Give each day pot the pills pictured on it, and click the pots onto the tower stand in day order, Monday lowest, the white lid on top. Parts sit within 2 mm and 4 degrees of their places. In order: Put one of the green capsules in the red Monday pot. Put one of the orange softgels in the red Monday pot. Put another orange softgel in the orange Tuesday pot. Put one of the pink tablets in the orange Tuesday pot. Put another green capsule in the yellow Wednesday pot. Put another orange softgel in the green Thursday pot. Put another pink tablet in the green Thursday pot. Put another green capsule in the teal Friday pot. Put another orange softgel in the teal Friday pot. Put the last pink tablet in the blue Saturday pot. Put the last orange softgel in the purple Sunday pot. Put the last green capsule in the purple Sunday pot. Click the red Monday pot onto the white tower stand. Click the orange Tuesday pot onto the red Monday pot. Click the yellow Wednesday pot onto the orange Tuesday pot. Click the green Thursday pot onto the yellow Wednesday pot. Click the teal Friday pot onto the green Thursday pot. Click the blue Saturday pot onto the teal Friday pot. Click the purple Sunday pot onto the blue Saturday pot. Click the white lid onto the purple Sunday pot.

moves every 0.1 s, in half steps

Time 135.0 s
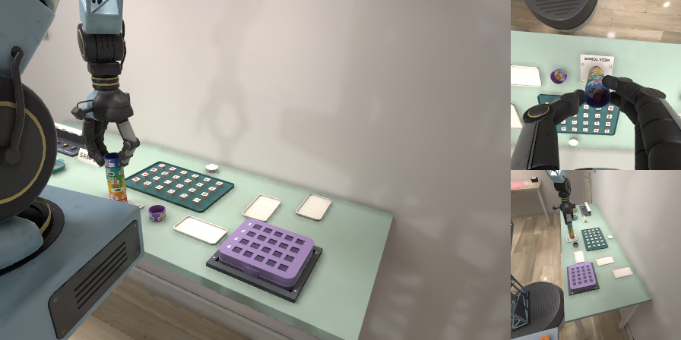C526 R414597459500600500410500543035t500472675i530518676m500531678r470594676e448433401

R500524500
hold
hold
R500514500
R500506500
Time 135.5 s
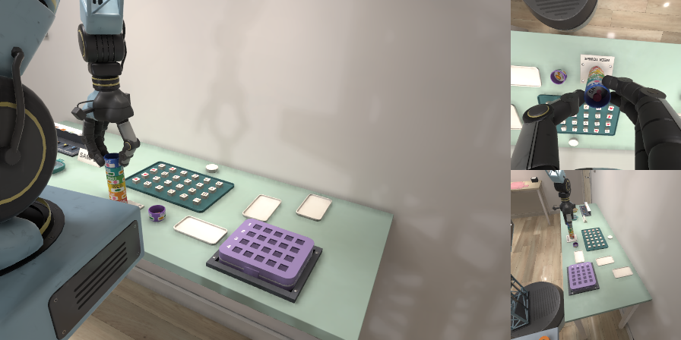C526 R415597459500600500410500543035t500472675i530518676m500531678r470594676e448433401

R499502499
R499500499
R500498500
hold
Rt500534485i500479491m500468489r500499500
Rt500529488i500483493m500472491r500498501
Rt500520493i500489496m500480495
R500500500t500507498i500496499m500493499r500501500
R500502500t500500499i500499500m500499500
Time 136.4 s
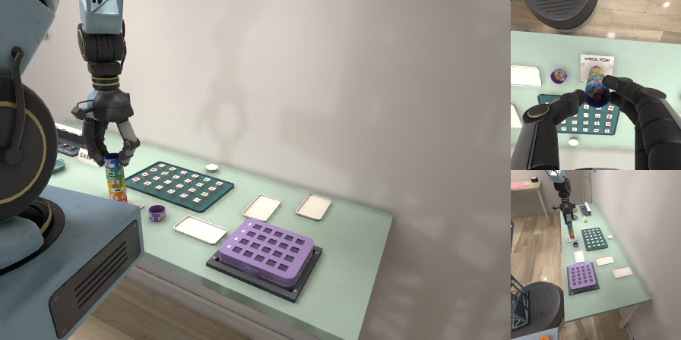C526 R414596459500600500410500543038t500471675i530519677m500531679r470594677e448433400

Rt500500499i500500499m500501500
Rt500500499i500501500
Rm500501500
R500498500t500498500i500503500m500503499
R500484500t500493500i500511500m500506499r500510495
R499466501t500488501i500521501m500510499r500517491
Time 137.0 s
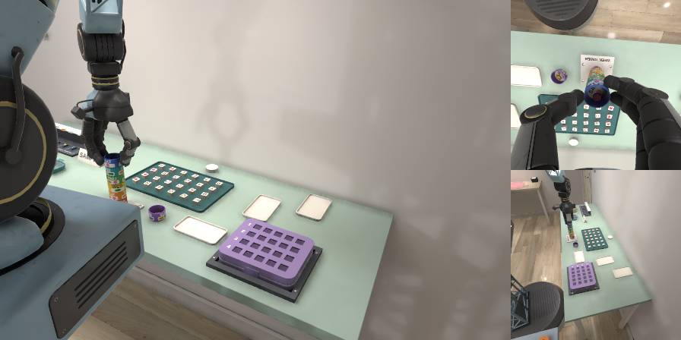C526 R414596459500600500409500543045t500467675i530523676m500535678r470596676e448432400

R503452500t500486501i500522501m500510500r500517491
R514452494i500515501r500516489
R542468486t500495500i500506501m500503500r500514490
R575488476t500498500m500500501r500511491
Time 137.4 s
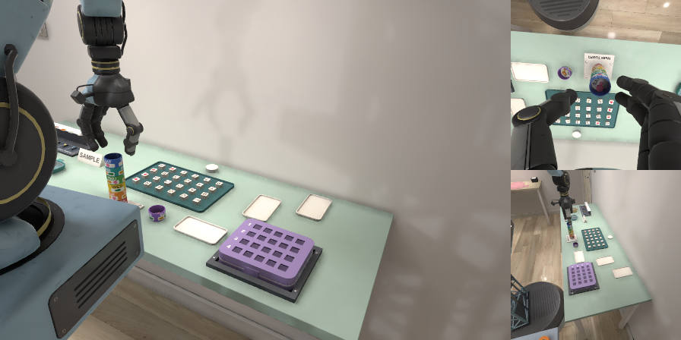C526 R418587458500600500409500543066t500455676i530543678m500544678r470617664e450428392

R603504468m500499500r500508494e551490466
R612516465e557496472
R593542469
R564568479r500501499
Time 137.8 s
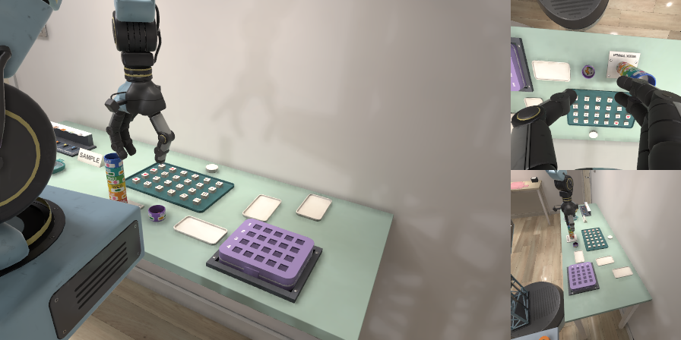C526 R438590451499600500410499543066t500455676i530543678m500543678r470624657e460427387

R530588493
R510596499
R500596500
R497590500
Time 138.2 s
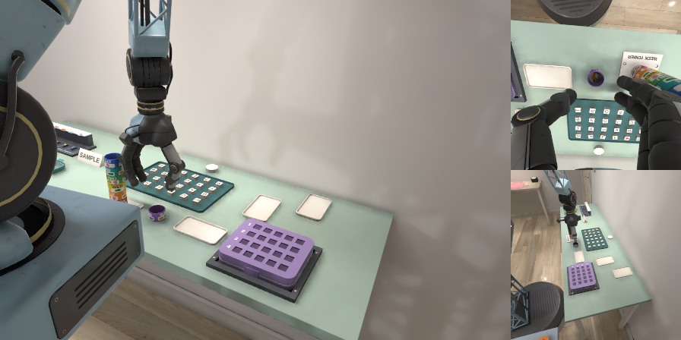C526 R442609450499600499410500543066t500455676i530543678m500543678r470625657e462437401

R497570500
R499546499
R500520500
hold
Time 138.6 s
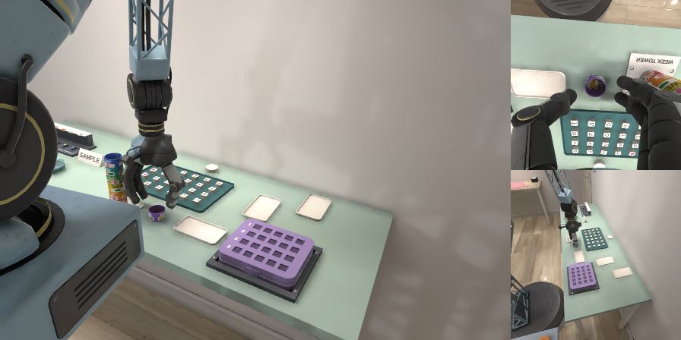C526 R442620450500600499410500543066t500455676i530543678m500543678r470625657e459443410

hold
R500500500
R500502500t500502500i500498500m500498500
R500514500t500505500i500495500m500495500
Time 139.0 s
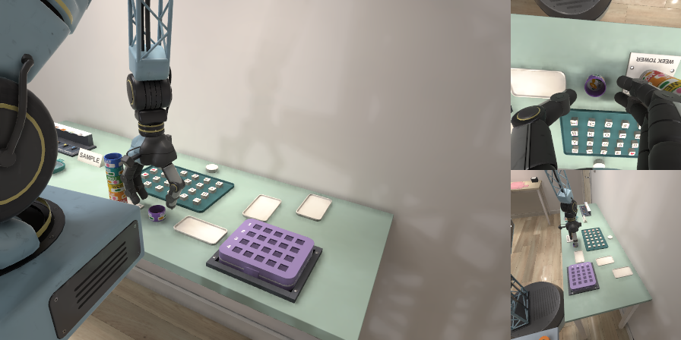C526 R442620450500600500410500543065t500455676i530543678m500543678r470625657e459443410

R500528500t500508500i500491500m500491500
R500540500t500511500i500489500m500489500
R500542500t500512500i500488500m500488500
R500530500t500512500i500488500m500488500
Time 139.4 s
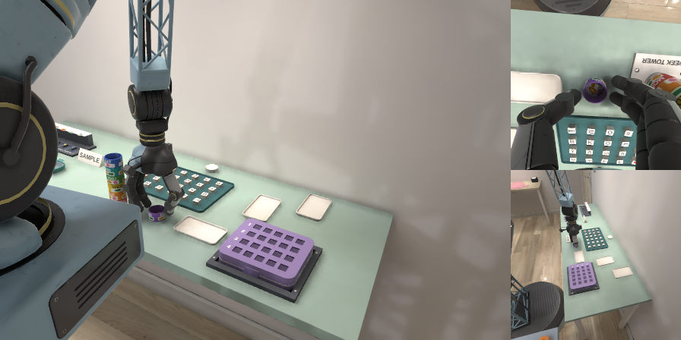C526 R442626450500600500410500543048t500463676i530534678m500534678r470625657e457448415

R501518499t500512500i500488500m500488500
Rt500499500i500488500m500501500
Rt500506498i500496499m500493498r500499501
Rt500520493i500489495m500481494r500494505
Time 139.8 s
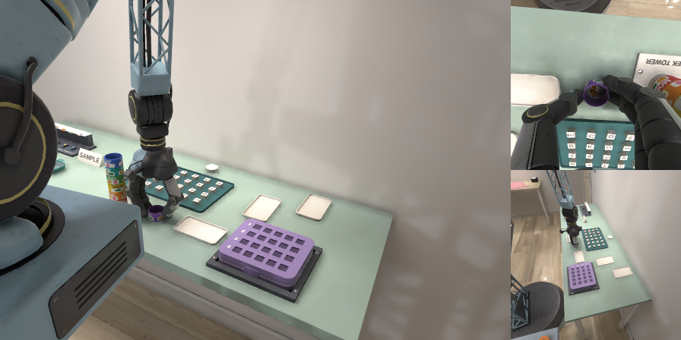C526 R442629450500600500410500543039t500468676i530520678m500530679r470625657e456449417

Rt500534485i500481490m500470489r500493506
Rt500537483i500478489m500467487r500493506
Rt500537483i500478490m500466486r500492506
R500500500t500531487i500482493m500469489r500492506
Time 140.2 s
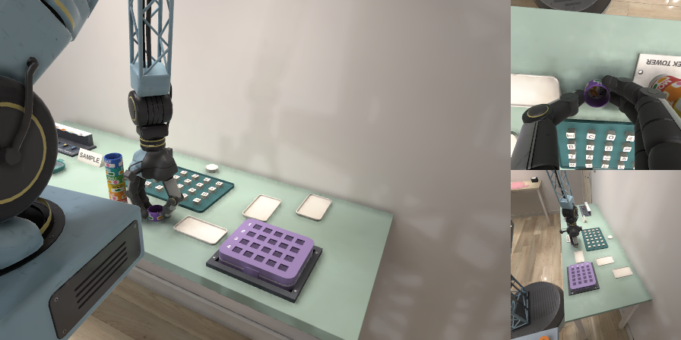C526 R442629450500600500410500543036t500471675i530518676m500530678r470617664e456450417

R500488500t500529489i500484494m500470490r500492506
R500470500t500525491i500487495m500473491r500492505
R500442500r500492505
R500420500r500493504
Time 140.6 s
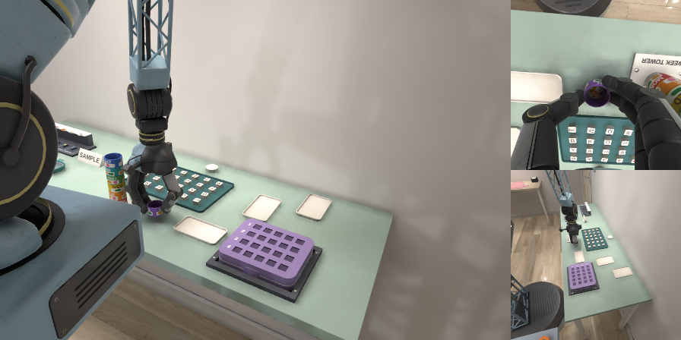C526 R442623450500600500410500543036t500471675i530518676m500530679r470606671e458445412

R500406500t500527489i500486494m500472490r500493504
R500402500t500531487i500483493m500469488r500494503
R497400500t500534485i500480492m500466487
R489402503t500536484i500479491m500465486r500497501
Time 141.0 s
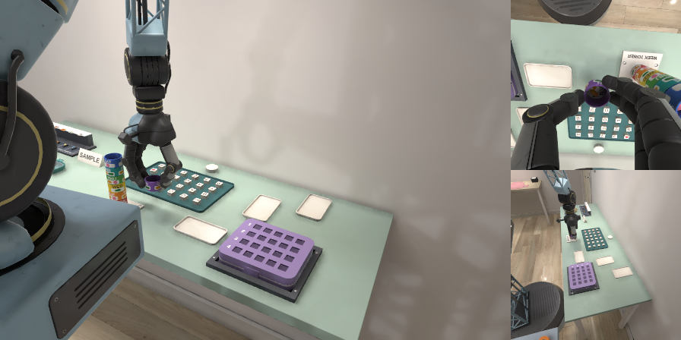C526 R442604450500600500410500543036t500471675i530518676m500530679r470599674e461433397

R465406510t500535484r500497501
R438416520m500464486r500496501
R408440530
R394466535
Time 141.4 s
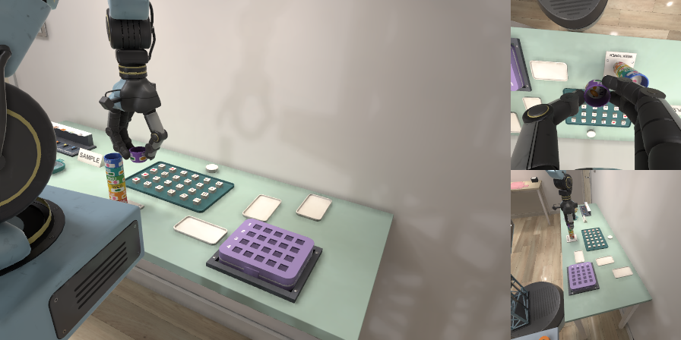C526 R431587454500600500410500543035t500472675i530518676m500530679r470595676e456426387

R401488531
R425496524t500530487i500483493m500468488r500498501
R459502513t500528489i500485494m500470489
R483508506t500527490i500486495m500471490r500499501
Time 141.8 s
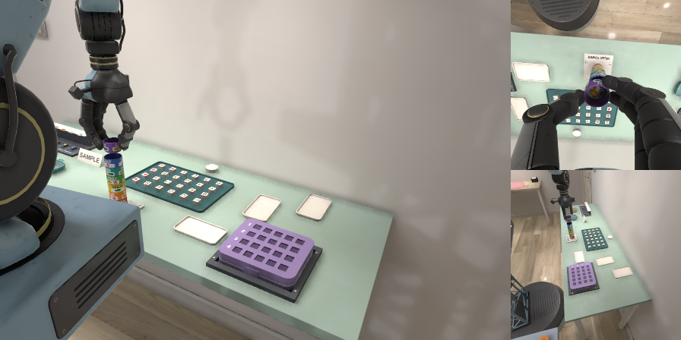C526 R415585459500600500410501543036t500471675i530518676m500530679r470593676e449427392

R496516501t500525491i500488496m500472490
R500522500r500501500
R500524500
R500520500
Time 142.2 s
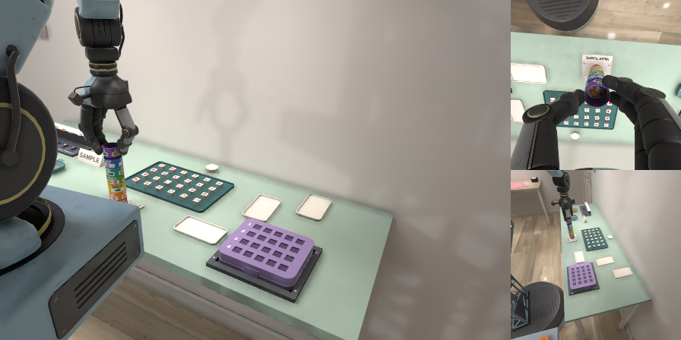C526 R414589459500600500410500543036t500471675i530519677m500530679r470594677e449429395

R501512499
Rt500527490i500486495m500471490
Rt500531487i500483493m500468488
Rt500534485i500481492m500465486
Rt500535484i500479491m500464485
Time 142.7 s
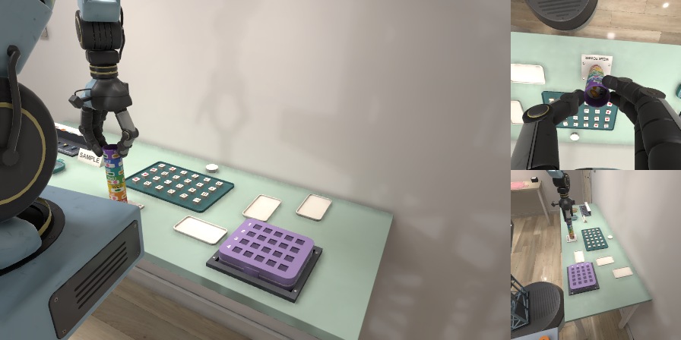C526 R414590459500600500410500543036t500471675i530518676m500530678r470594677e449430396

R500512500i500480492
R500518500
R501520499
R501522499t500535484i500478490m500467488
hold
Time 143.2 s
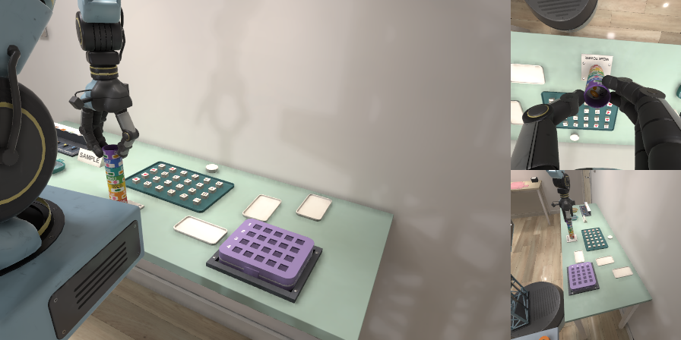C526 R414591459500600500410500543035t500472675i530518676m500530678r470594677e449430396

R500522500
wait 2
R501512499
R501504499
R501500499
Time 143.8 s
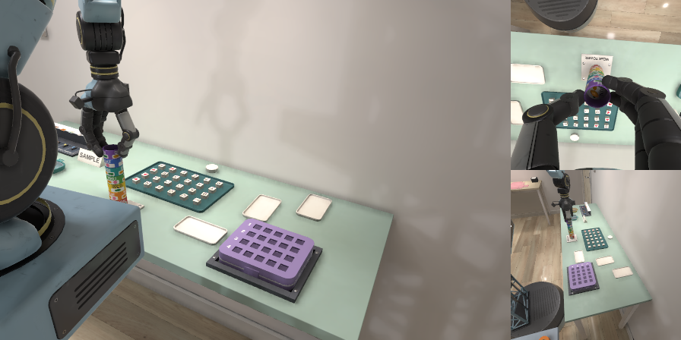C526 R414590459499600500410500543035t500472675i530518676m500530678r470594677e449430396

R501496499
hold
Rt500531487i500481492m500470490r500498501
Rt500528489i500483493m500472491
Rt500532486i500480491m500469489r500499500
Rt500526490i500484493m500475492r500501500
Rt500509497i500494498m500491498r500501500
Rt500499500i500501500m500500501
R500500500m500501500
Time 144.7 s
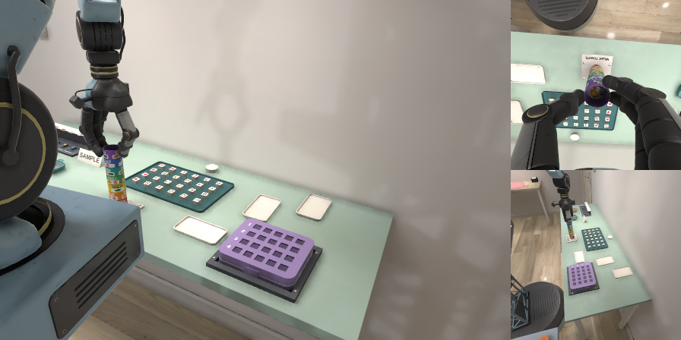C526 R415590459500600500410500543037t500471675i530519677m500531678r470594677e449430396

hold
Rt500500499i500501500m500501500
R501498499t500498500i500503500m500502500
R499484499t500493500i500510500m500506499r500510495e507494490
R499470501t500487500i500520500m500510499r500520488
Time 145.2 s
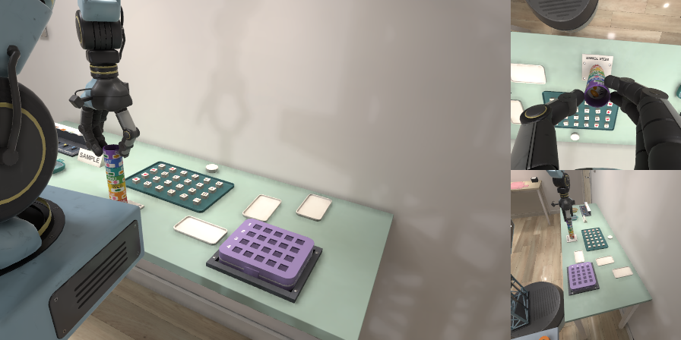C526 R414589459500600500410500543044t500467675i530523677m500535679r470595677e449429395

R503456503t500486501i500521501m500511500r500521487
R508454511i500515501m500508500r500519487
R527468533t500495501i500507501m500503500r500513491
R548488559m500499500r500509493
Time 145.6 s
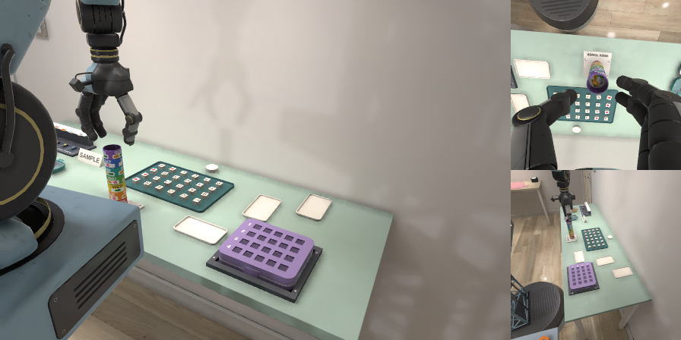C526 R416581462500600500409500542067t500455676i530543678m500545678r470619661e451427390

R572504583m500499500r500505496
R585510602m500499500
R592530609
R593556610
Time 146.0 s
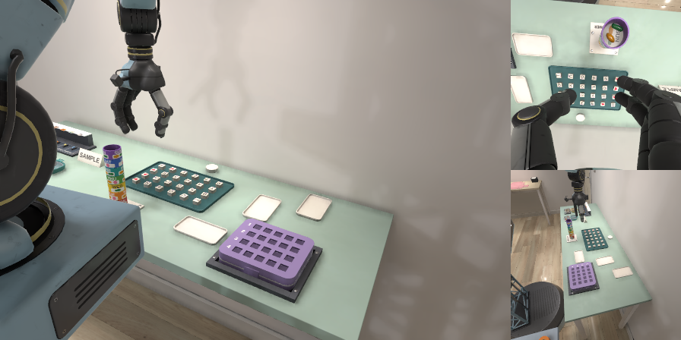C526 R430582478500600499409500543067t500454676i530544678m500544678r470624657e461436400

R592580609
R588590608
R589598606e501594586
R590600608e469592588
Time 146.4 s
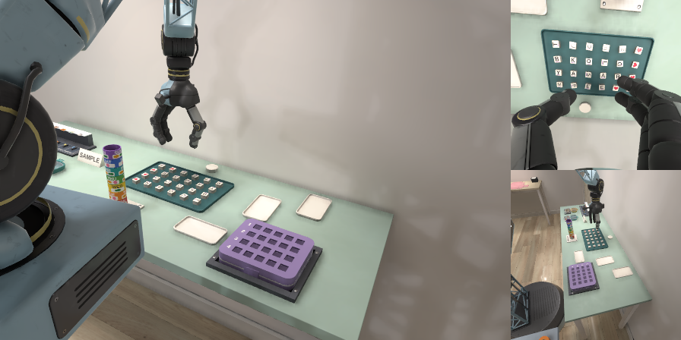C526 R451600503499600498410500543067t500454676i530544678m500544678r470624657e468455418

R583594606e476600581
R578590598e490606572
R564572575e496588552
R541550552
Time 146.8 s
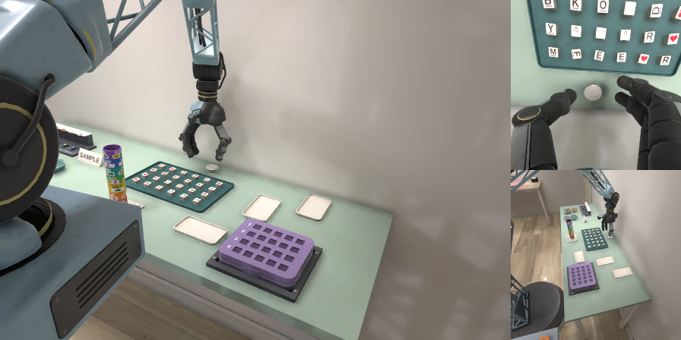C526 R466617520499600498410500543067t500454676i530544678m500544678r470624657e466476433

R518524527
R507510510
hold
hold
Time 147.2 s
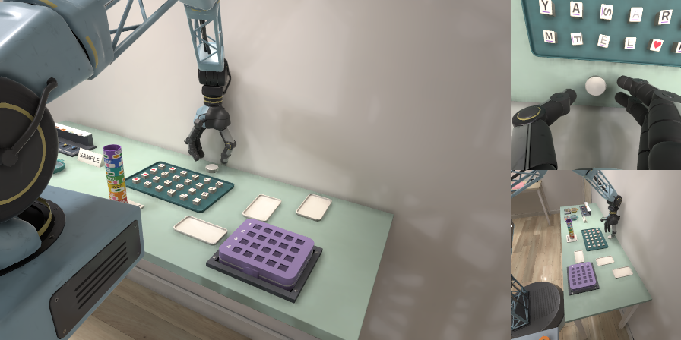C526 R469622525500600499410500543067t500454676i530544678m500544678r470624657e466481435

R500514500t500501500i500499500m500499500
R500532500t500505500i500495500m500495500
R499546499t500508500i500492500m500492500
R499544499t500511500i500489500m500489500
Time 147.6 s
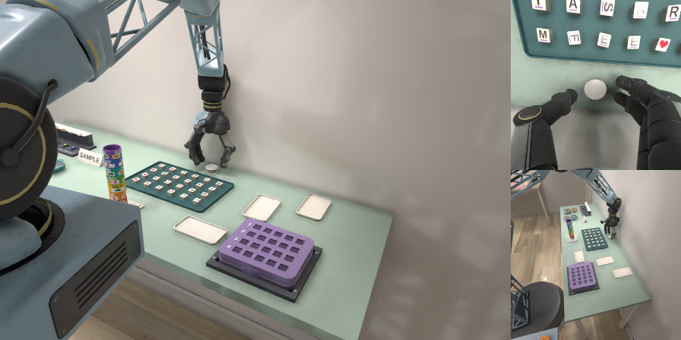C526 R469627526500600500410500543060t500457676i530540678m500540678r470624657e466484436

R500532500t500512500i500489500m500489500
R501518501t500513500i500488500m500488500
R500506500t500513500i500488500m500488500
Rt500506500i500488500m500496500
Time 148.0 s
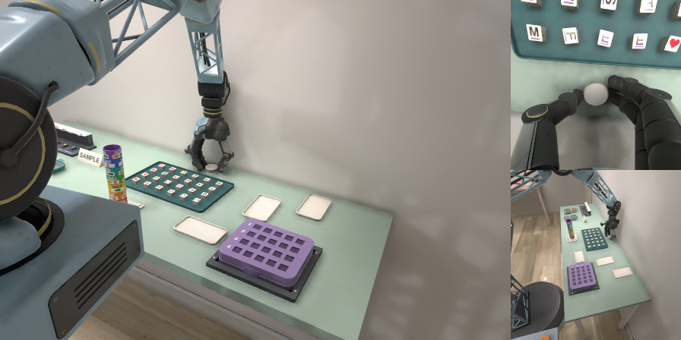C526 R469631526500600500410500543039t500468677i530526678m500530679r470624657e466486437

Rt500503499i500496500m500498499
Rt500516495i500493497m500487496r500498501
Rt500529488i500485493m500476492r500495504
R499508499t500538482i500477489m500467488r500492506
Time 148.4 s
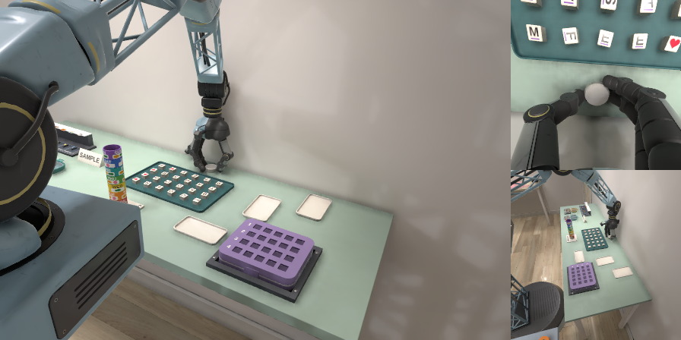C526 R469631526500600500410500543037t500471676i530518676m500531678r470622659e466486437

R499504499m500467487r500492506
R500492497t500536483m500465487r500492506
R496472493r500492505
R483438480r500492505
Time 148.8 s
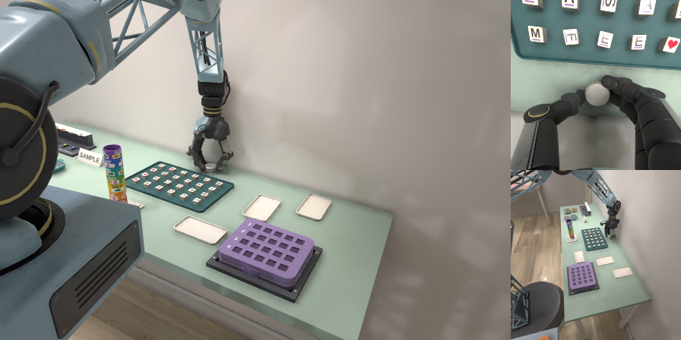C526 R469629525500600500410500543036t500472675i530517676m500531678r470613666e466485437

R466412460r500492505
R446400435r500492505e499394442
R431400416r500492505e499388431
R427402407r500492504e483388426
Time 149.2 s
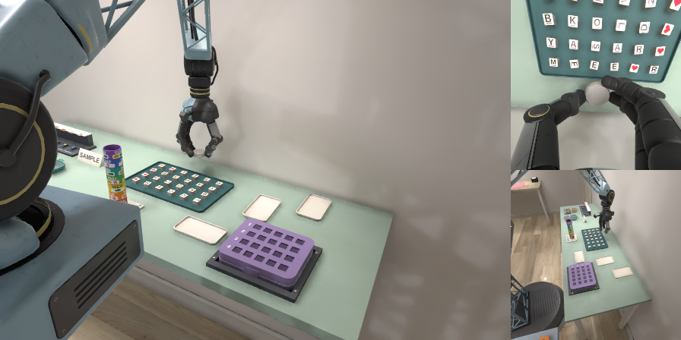C526 R459611514500600501410500543036t500472675i530517676m500531678r470603672e465465426

R422404405r500492504e466392426
R421406404
R421406404
R418412398
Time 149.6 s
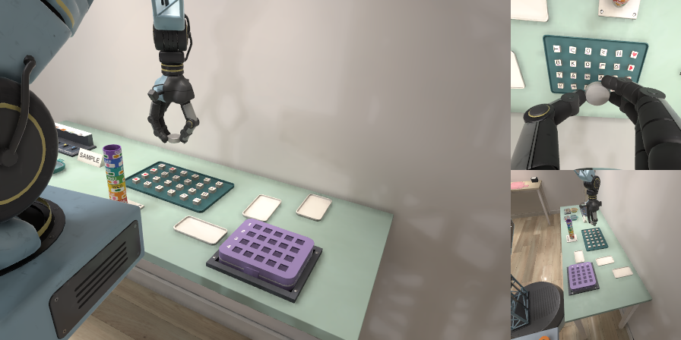C526 R444591494500600501410500543036t500472675i530517676m500531678r470596676e457443410

R412428395
R411450394
R411476394
R415492398
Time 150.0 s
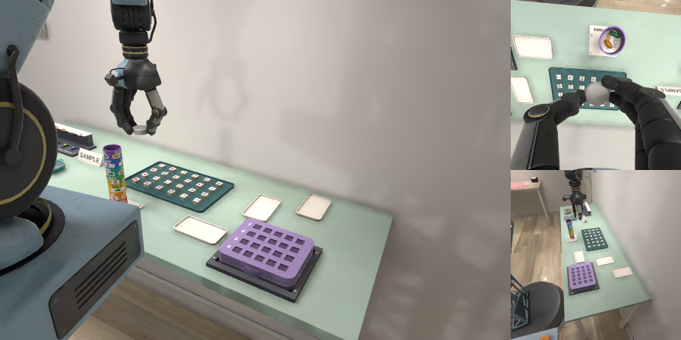C526 R426580473500600501410500543036t500472675i530517676m500531678r470595676e447428394

R429500412
R448502436
R470510465
R489514486
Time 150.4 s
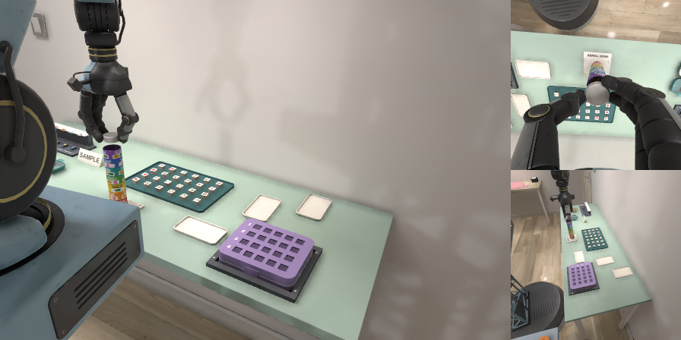C526 R415581459500600500410500543036t500472675i530517676m500531678r470595676e441424388

R497510497
hold
hold
hold
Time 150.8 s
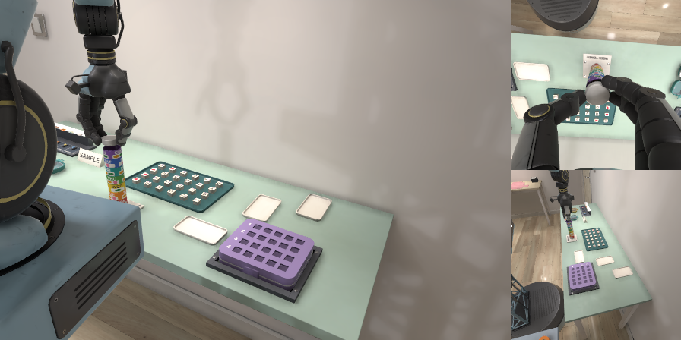C526 R414582458500600500410500543036t500472675i530517676m500531678r470595676e441424389

R500506500i500481492m500464486r500499500
R500514500
R500518500
R500516500
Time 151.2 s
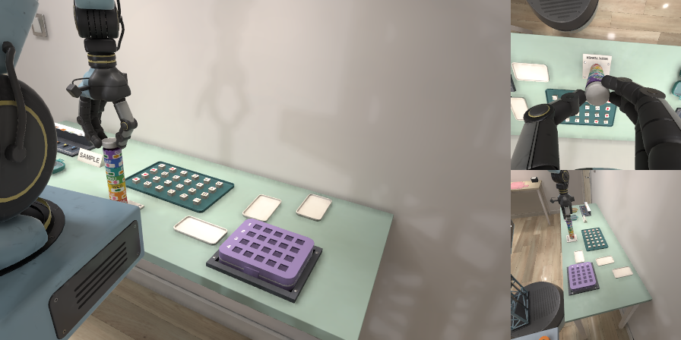C526 R414585459500600500410500543036t500472675i530517676m500531678r470594676e441425390

hold
hold
R500500500
hold
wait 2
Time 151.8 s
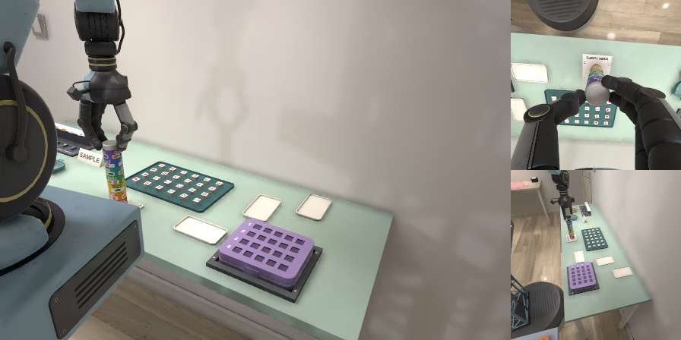C526 R414586459500600500410500543036t500472675i530517676m500531678r470594676e441426391

R500506500
R500512500
R500516500
R501520499
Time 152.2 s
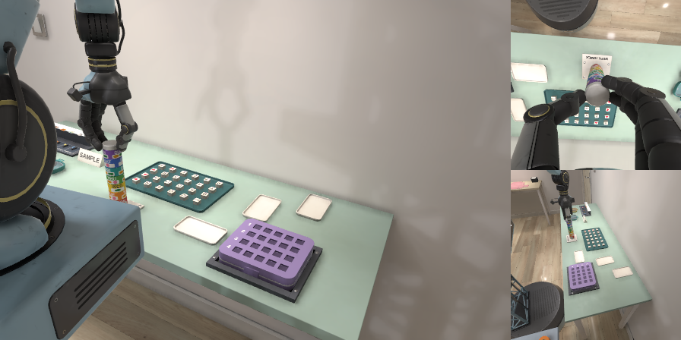C526 R414586459500600500410500543035t500472675i530517676m500531678r470594676e441426392

R500522500t500536483i500479491m500466488
R500524500
hold
hold
R500514497
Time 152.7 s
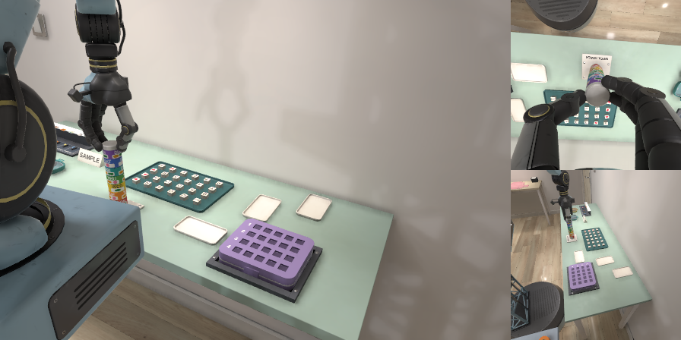C526 R414586459499600500410499543035t500473675i530517676m500531678r470594676e441426392

R500504497
R501500499
R500498500
hold
hold
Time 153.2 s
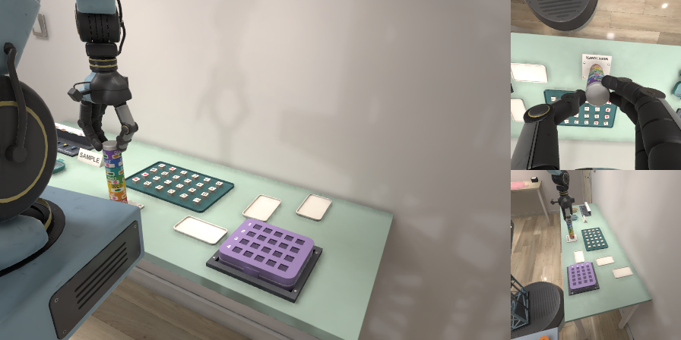C526 R414586459499600500410499543036t500473675i530517676m500531678r470594676e441426391

Rt500528489i500484493m500474492
Rt500510497i500494498m500491498
Rt500499500i500501500m500500501
Rm500501500
hold
Rt500500499i500501500m500501500
Rt500498500i500504500m500502500r500502499
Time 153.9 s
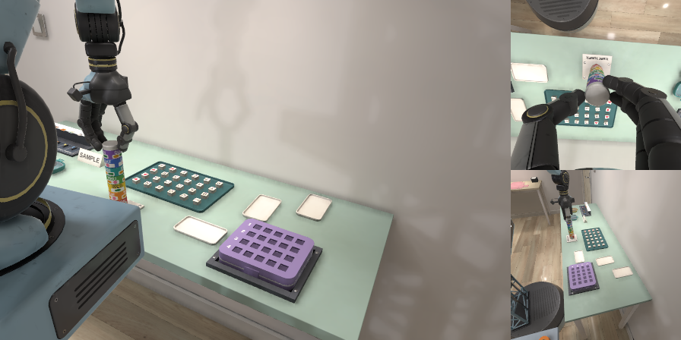C526 R414586459500600500409500543041t500470675i530520676m500534678r470594676e441426391

Rt500493500i500512501m500506500r500511495
Rt500488500i500521501m500509499r500517491
Rt500486500i500519501m500511499r500521488
Ri500514501m500508500r500518488
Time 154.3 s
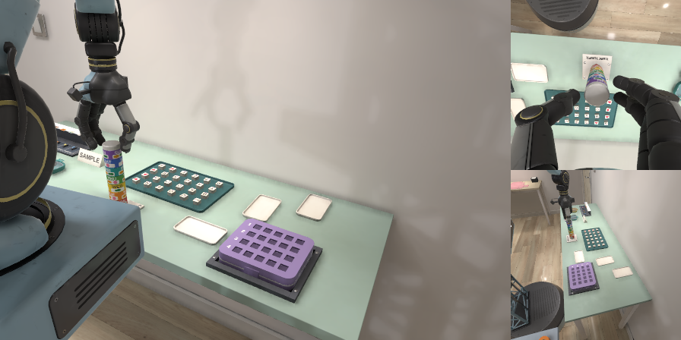C526 R414586459500600500410500543062t500458675i530539677m500543678r470614666e441426391

Rm500504500r500513490
Rm500501500r500508493
Rm500499500
Rm500498500
Rt500500501
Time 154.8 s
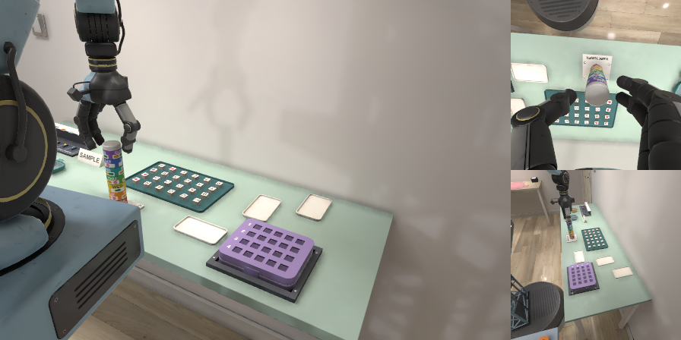C526 R414586459500600500410500543067t500454675i530543678m500545678r470624657e441426391

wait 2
R501498499
R501484499
R500466500
R499438499
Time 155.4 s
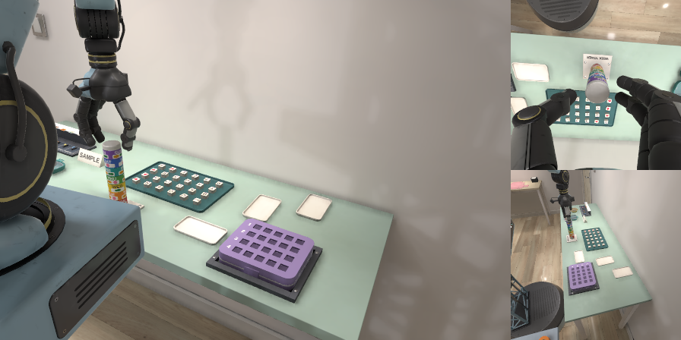C526 R415583458500600500410500543066t500454676i530543678m500544678r470624657e441425389

R499422499
R500428500
R500450500500500500500
R500478500
